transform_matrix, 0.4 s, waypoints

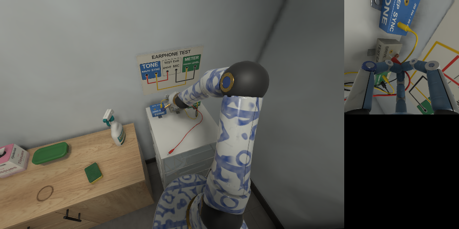R 654 32 107, 75 5 -66, 66 -5 75, 1, tips 0 -8 129, 9 3 132, -9 2 133. Base. Head -9 48. Camera 18 138 694, 66 -10 -74, -16 -99 0
matrix: -0.007 0.662 0.750 0.654 0.997 -0.048 0.052 0.032 0.070 0.748 -0.660 0.107; gripper: 0.001; thumb: 0.000 -0.008 0.129; index: 0.009 0.003 0.132; middle: -0.009 0.002 0.133
base: 0.000 0.000 0.000
head: -0.156 0.840

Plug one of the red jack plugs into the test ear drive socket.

matrix: -0.020 0.642 0.766 0.675 0.999 -0.022 0.045 0.034 0.046 0.766 -0.641 0.101; gripper: 0.000; thumb: 0.000 -0.005 0.128; index: -0.003 -0.002 0.123; middle: 0.003 -0.002 0.123
head: -0.159 0.839
